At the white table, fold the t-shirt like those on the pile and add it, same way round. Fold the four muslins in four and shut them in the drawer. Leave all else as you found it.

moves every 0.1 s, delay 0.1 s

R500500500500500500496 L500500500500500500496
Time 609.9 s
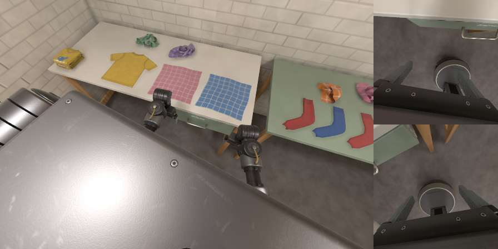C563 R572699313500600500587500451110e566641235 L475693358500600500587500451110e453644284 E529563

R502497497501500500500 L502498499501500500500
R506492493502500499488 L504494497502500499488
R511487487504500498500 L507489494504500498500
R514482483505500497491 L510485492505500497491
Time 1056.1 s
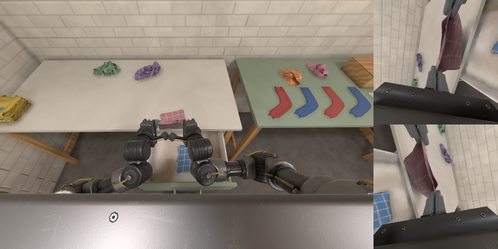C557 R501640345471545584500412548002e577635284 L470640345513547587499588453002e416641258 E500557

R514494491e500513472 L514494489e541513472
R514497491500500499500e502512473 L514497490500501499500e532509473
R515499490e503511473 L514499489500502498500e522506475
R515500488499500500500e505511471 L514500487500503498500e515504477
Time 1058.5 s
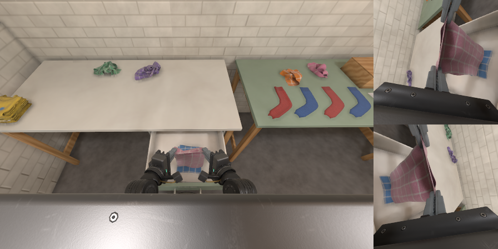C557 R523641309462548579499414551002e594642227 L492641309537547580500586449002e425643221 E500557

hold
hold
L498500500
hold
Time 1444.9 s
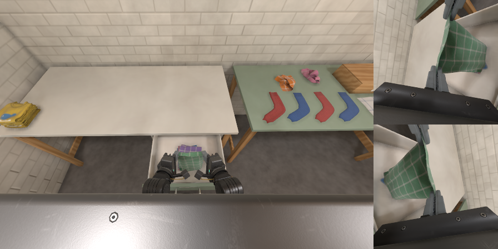C557 R524662316471552580500416555002e602640242 L493662315525554581501583445002e423645233 E500557

R500513516497501499500 L500512516498498501500
R500512517 L500512516498498501500
R500512517498501499500 L500512517497498502500
R500512518497501499500 L500512518497498502500
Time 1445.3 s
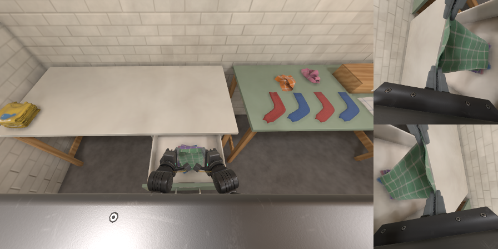C557 R524668323472555579500418557002e603640249 L494668322522556580501581442002e425645239 E500557

R500512517 L500512518497498501500
R500512516497500500500 L500513516497499501500
R500513515496500500500 L500513515497499501500
R500514515496500499500 L500514515497499501500
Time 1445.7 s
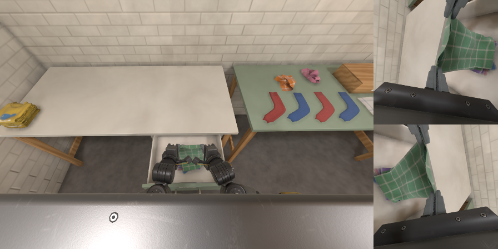C557 R524673330474559576500421561002e603639255 L493673329519560578500579439002e427645245 E500557

R500514516497500499500 L500514516497499501500
R500514515497501500500 L500514515496499501500
R500514515496501500500 L500514515496499501500
R500515514496500500500e500496514 L500515514497499501500
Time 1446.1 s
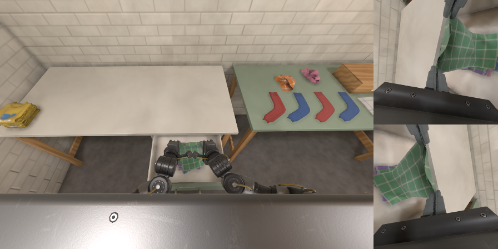C557 R524679336475562574500424565002e603638260 L494679336516564575500576435002e428645250 E500557

R500515515497500500500e500497514 L500515514497499501500
R500515514497500500500 L500515514497499501500
R500515514496500499500 L500515514497499501500
R500515514496500499500 L500516514497499501500
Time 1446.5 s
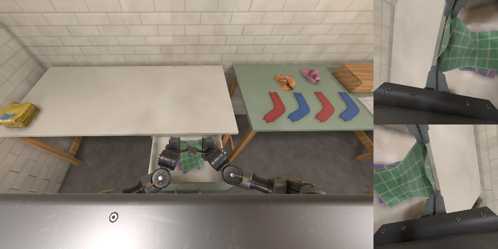C557 R524685342475566571500427568002e602637265 L493685342514568572500573432002e430644255 E500557

R500515513497501500500 L500515514497499500500
R500516513497501500500 L500516513497500500500
R500516513497500499500 L500516512497500500500
R500517512497500499500 L500517512497500501500
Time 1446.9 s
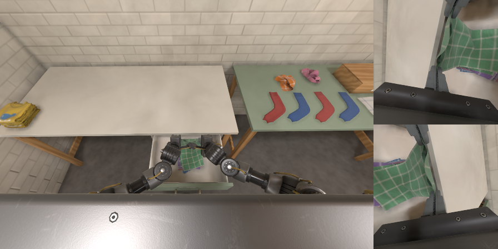C557 R524692348476569568500430571002e598637269 L494692348513571570501570429002e433644258 E500557

R500517510 L500517511497500501500
R499517508498500500500 L500517508497500500500
R500516507498500500500 L500516506
R500513505 L500513504499500500500
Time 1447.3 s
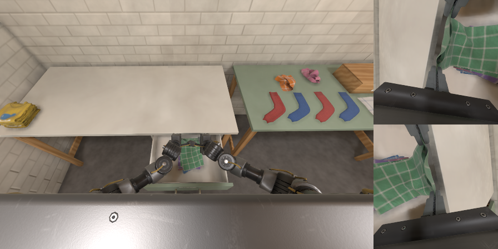C557 R524699352477571566499432573002e595637270 L494699352512573567500567426002e435644260 E500557

R500510503499500500500 L500510503
R500506501 L500505501
L500502500
hold
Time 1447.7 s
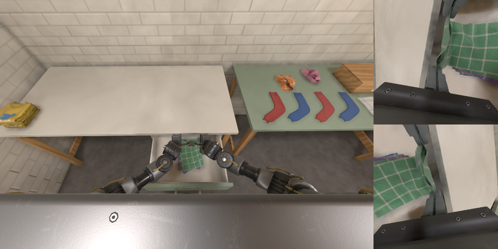C557 R524703353477572565499433574002e593638271 L493703353512574566500567426002e437643262 E500557

hold
hold
hold
R501502498499500500500 L500502498499499500500
R502505496 L501505495
